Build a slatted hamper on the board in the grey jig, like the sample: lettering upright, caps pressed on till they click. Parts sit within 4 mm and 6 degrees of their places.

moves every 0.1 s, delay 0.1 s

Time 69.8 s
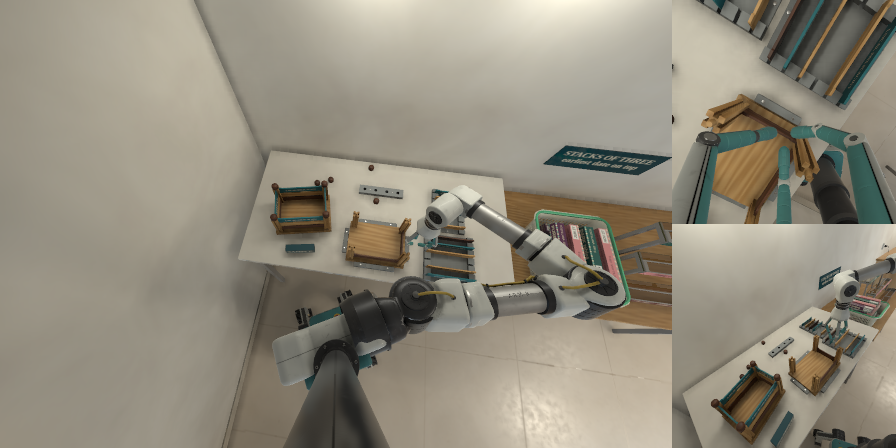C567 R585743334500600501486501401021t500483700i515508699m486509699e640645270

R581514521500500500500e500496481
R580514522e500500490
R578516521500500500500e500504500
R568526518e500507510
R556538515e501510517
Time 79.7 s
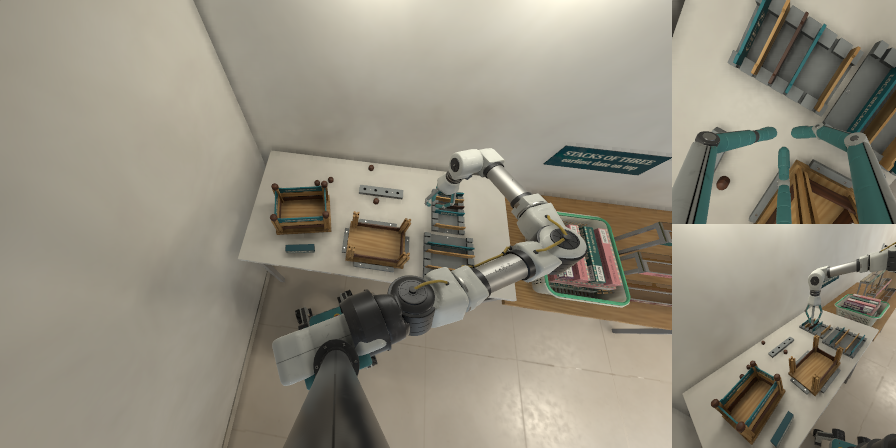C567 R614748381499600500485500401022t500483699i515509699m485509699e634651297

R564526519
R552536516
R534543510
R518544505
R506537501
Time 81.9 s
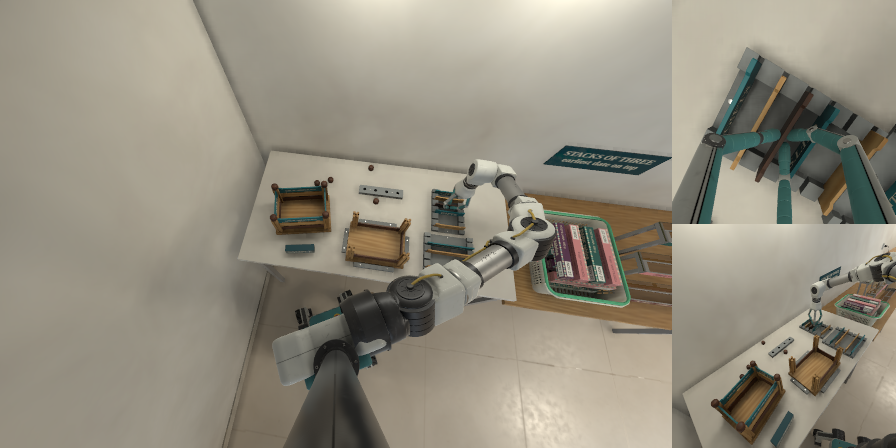C567 R637773388500600500486500401009t500488700i508505699m491506700e629660307

R499491498t500508498i493495497m509494497
R498483498t500514495i486491493m516490493
R494469497t500517493i481488491m519489491
R487458495500499500500i484488491m515489492
R470451488500495500500t500517494i483487492m516488492
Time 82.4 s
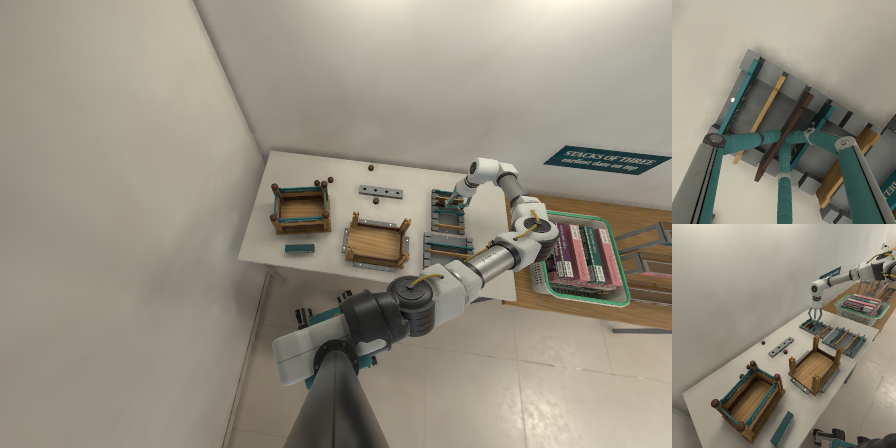C567 R637769388500600500486500401002t500490699i504504698m496504698e630658305

R452451481500489500500t500516494
R437456476500481500500i484487492m515488492
R429462473500475500500
R425468472500470500500
R423472471500468500500
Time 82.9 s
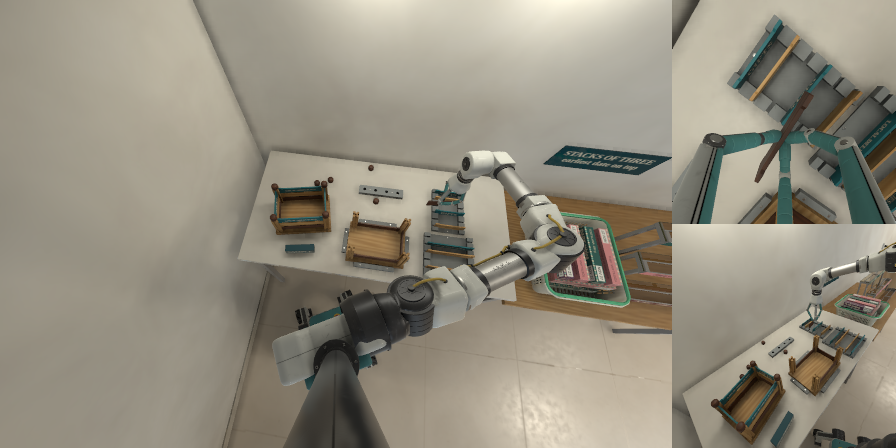C567 R618750381500600501504501400001t500490699i504504698m496504698e634650297

R423474471500467501500
R423474470500467501500
R423474470500467501500i485486491m515487492
R422475470500466501500
R423475471499466501500
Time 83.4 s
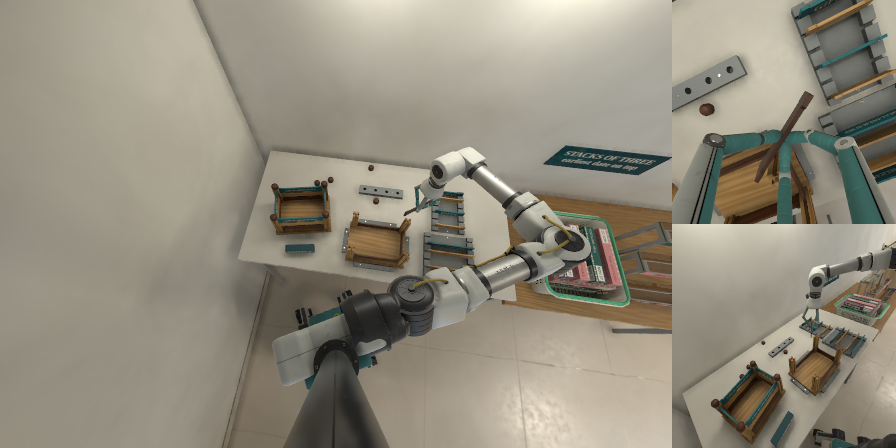C567 R586740370500600502549501413001t500490699i504504698m496504698e634649296

R423475471499466501500
R423474471500467501500
R423474471500467500500e480516541
R423475471500467500500i486485492m514486492
R424476472500468500500
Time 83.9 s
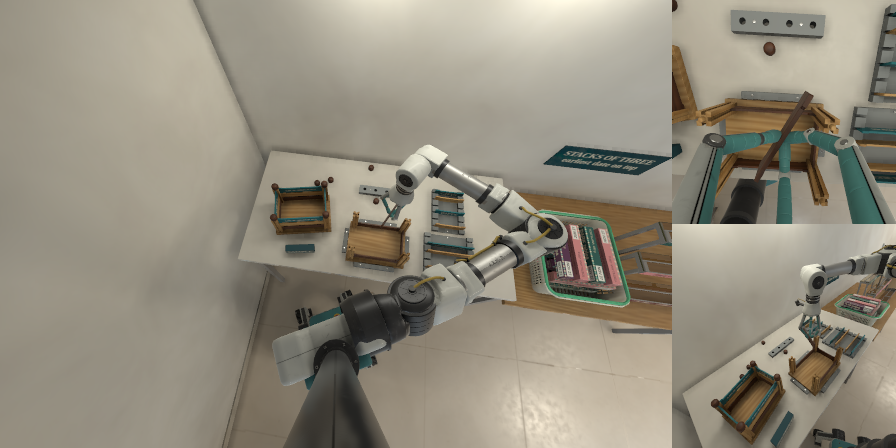C567 R554730358499600501584502446001t500490699i504504698m495504698e629655309

R428481473499472501500
R435488475499478501500e462514546
R450510480500485501500
R465530485500490500500
R481540491
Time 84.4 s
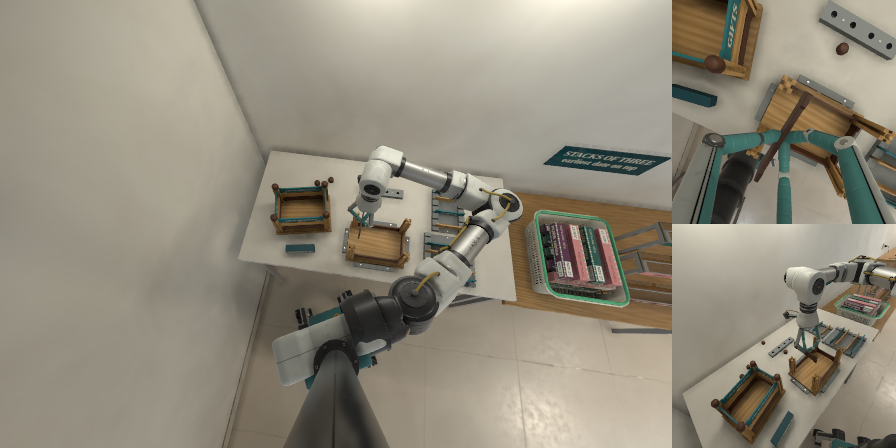C567 R525725347498600501598502483001t500490699i504503698m495503698e612663332

R491537495i486485492m513487493
R497523497
R499511498
hold
hold
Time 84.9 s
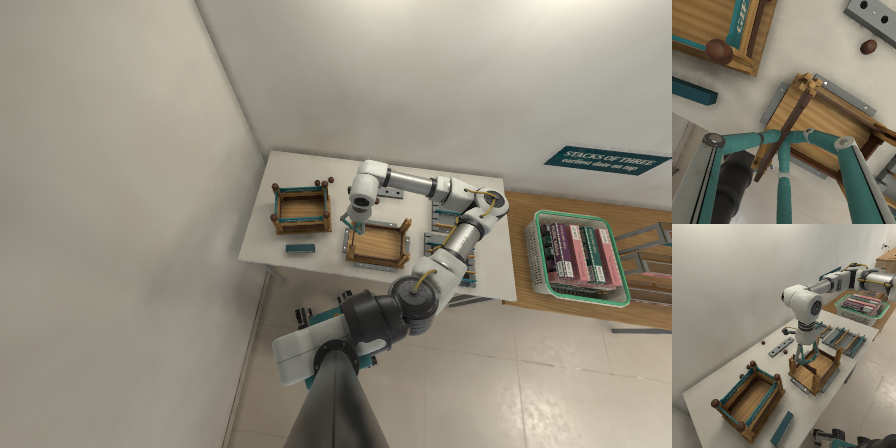C567 R522736346498600500599502486001t500490699i504503698m495503698e610667333

hold
R500499501498500501500
R501499502496500501500
R502501502i487485492m512487493
R501503501
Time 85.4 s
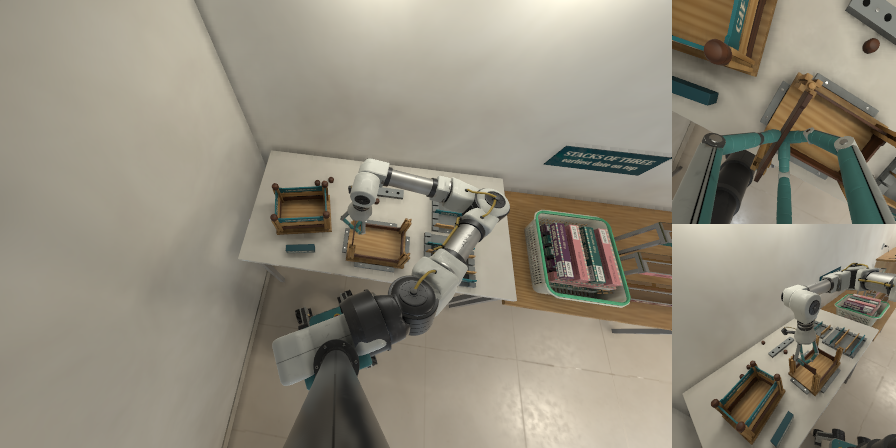C567 R522737346497600497599502486001t500490699i504503698m495503698e611667332

R500507499
R499510498
R499516498
R499521499
R499531499m511487494
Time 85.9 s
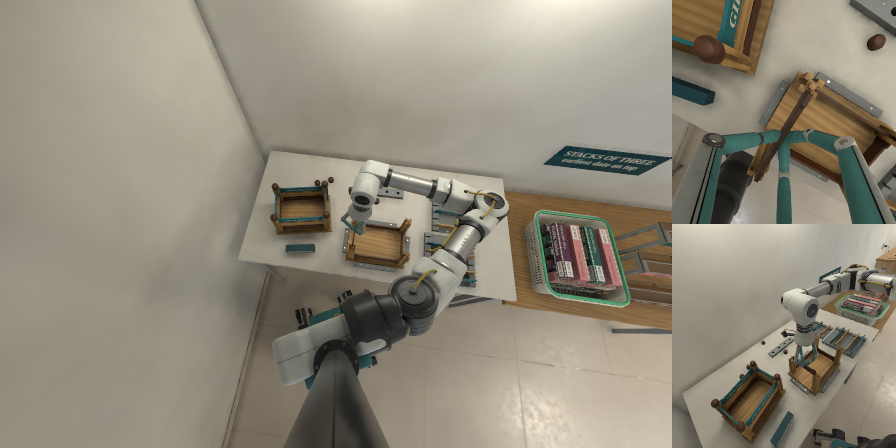C567 R522742347497600497599502486001t500490699i504503698m495503698e611669331

R500539499i488484493
R500545499
R500547499
R499544498
R499539499
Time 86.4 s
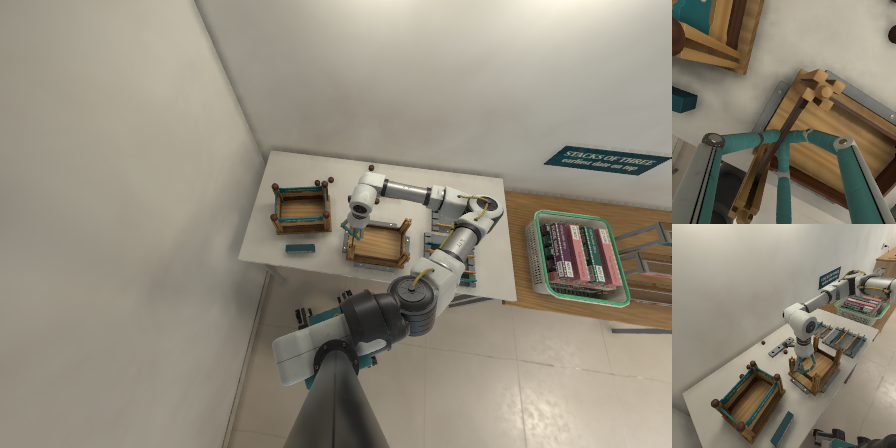C567 R522759347497600496599502486001t500489699i504502698m495502698e610674331

R499529499
R500520499
R500510498t500518493m510487494
hold
hold
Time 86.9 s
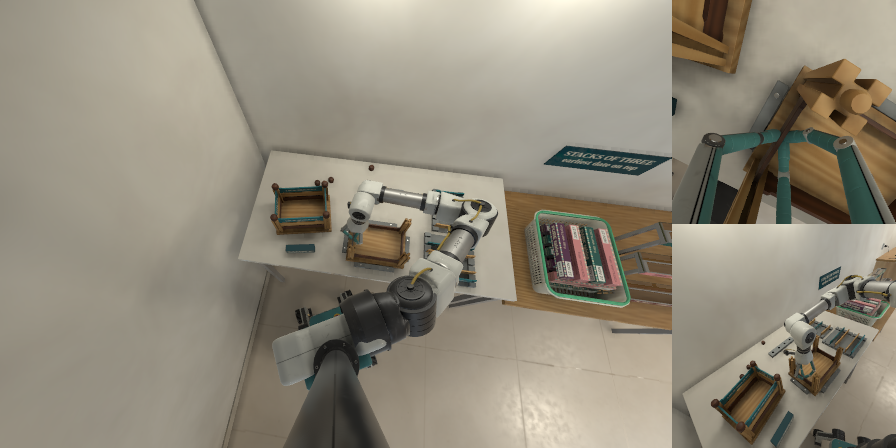C567 R522769347497600497599502486001t500489699i504502698m495502698e609679330

Rt500514495i491489495m507490496
R499499499t500505499i497496499m502497499
Rt500499500i501500500m499500500
R499498499t500499500i501500500m499500500
R499492499t500499500i502501500m498501500
R500482499t500498500i502501500m498501500e505489499
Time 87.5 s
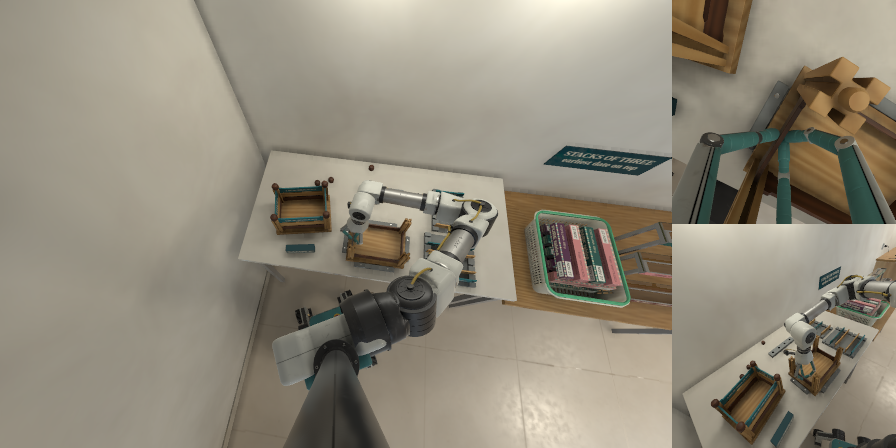C567 R522769347497600497599502486006t500486699i506504699m493504699e609678330

R502464499500501500500t500495500i507503500m493504500
R506448499500503500500t500494499i508504500m493504500
R519437501500508500500t500497500m494503501
R535435503500513500500t500501501
R554445505500520500500t500502501i501501501
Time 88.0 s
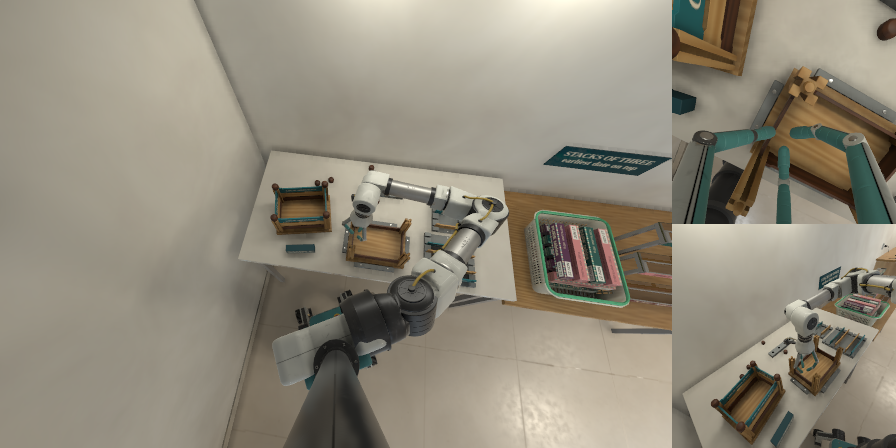C567 R526752347497600497598503480022t500481699i514508699m486508699e613672329

R568459507500526499500m500501500
R577475508500531499500
R581486509500533499500
R583493510500533499500
R584497510500533499500
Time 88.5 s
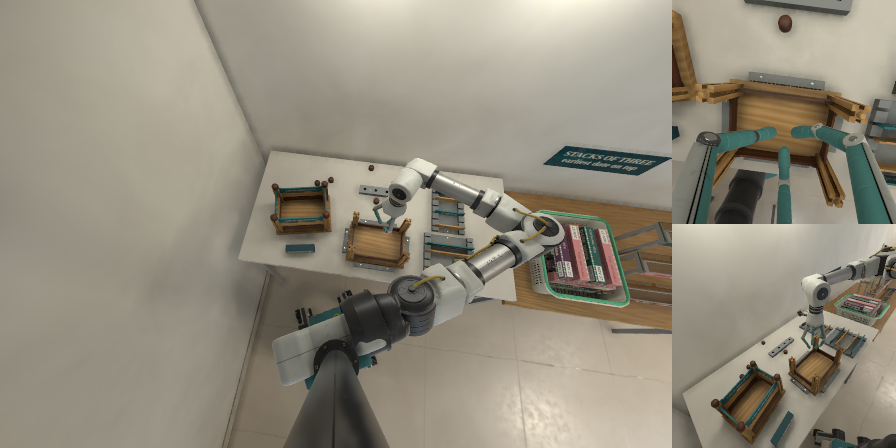C567 R559738352496600499580502440022t500482700i515509700m485509699e633652302

R584498510500533499500e518470444
R584498510500534498500e514475449
R583497510500534498500
R583498510500534498500
R583501509500533498500
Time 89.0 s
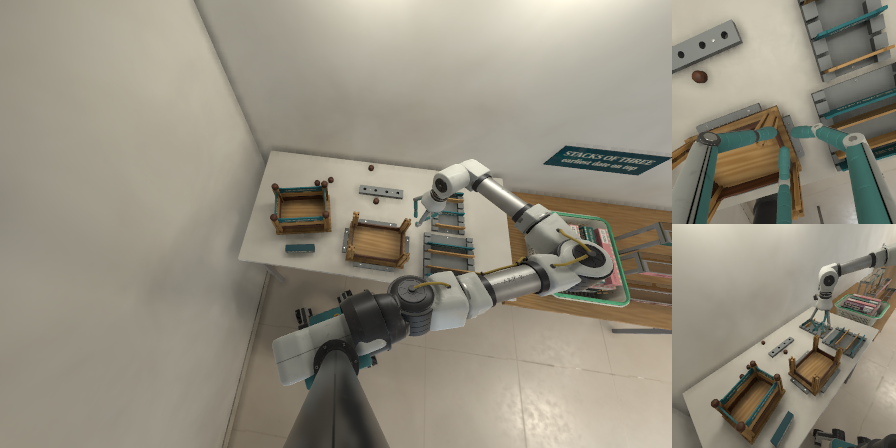C567 R590738356497600500547501412022t500482700i515509700m485509699e638643285

R583505510501533499500
R580516509500532498500e501497491
R574529509500531498500e500504502
R560547507500527498500e499512514
R546561505500521499500e498516522
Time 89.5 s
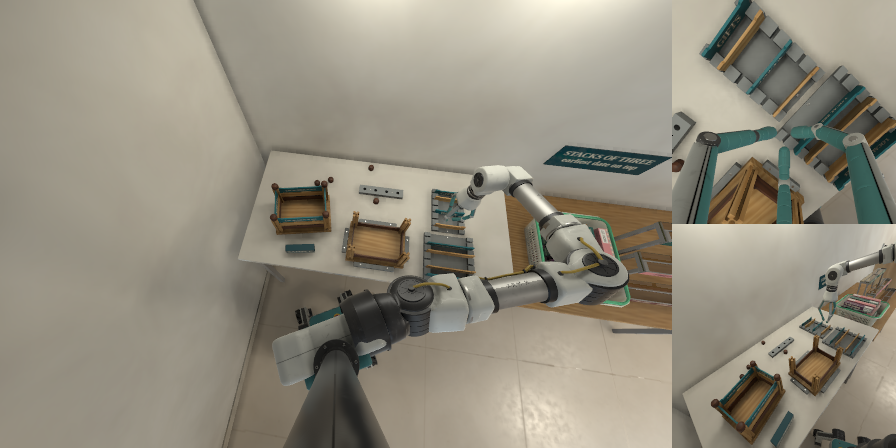C567 R624744361499600500502500400022t500482700i515509700m485509699e638639278

R528564503500513499500e497519526
R515559501501507499500e497520524
R506546500501503499500
R501533499
R499518499
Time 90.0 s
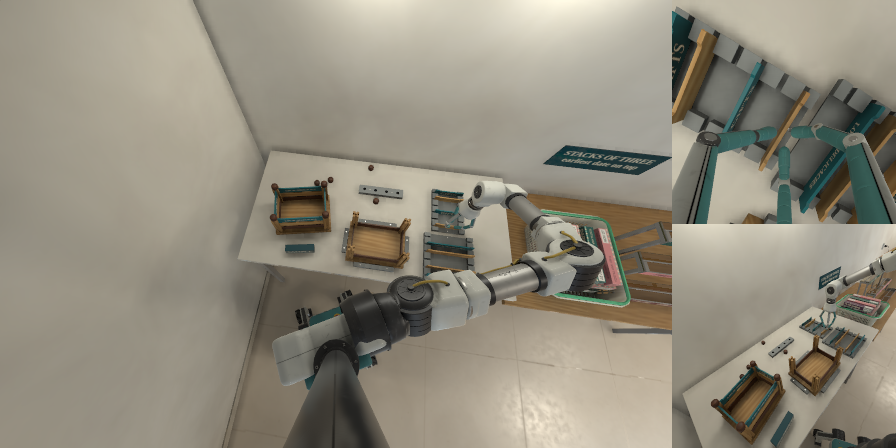C567 R634769362499600500485500401022t500482700i515509700m485509699e637646286

hold
hold
hold
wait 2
R498500498500500499500t500504500i497498500m502498500
R498502498t500506500i495497500m504497500
